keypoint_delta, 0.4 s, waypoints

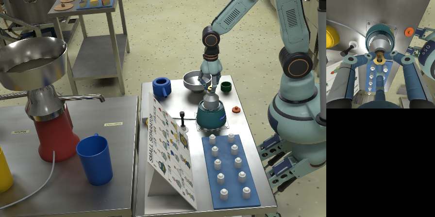R 143 876 1370, 0 100 0, 95 0 -32, 22, tips 0 -21 146, 16 7 145, -17 7 145. Base. Camera 1063, -5 58 81, 100 9 0

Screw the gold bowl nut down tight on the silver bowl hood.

R503501499514501496485501506t500522488i485484489m515487490 B500500500
